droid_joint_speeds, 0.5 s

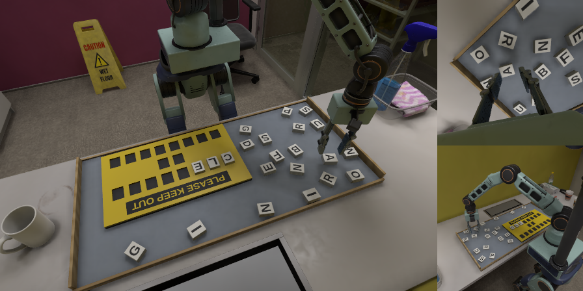R joints -23 55 9 78 -10 48 57, 550 284 830, -1 -1 -100, -38 -92 1, 49. Torso joints 368. Base. Camera 904 -190 1400, -64 20 -74, 33 94 -4

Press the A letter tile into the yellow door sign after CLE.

[-0.03, 0.08, 0.00, -0.05, -0.02, -0.03, -0.02, 0.65, 0.000, 0.000, 0.000, 0.000]
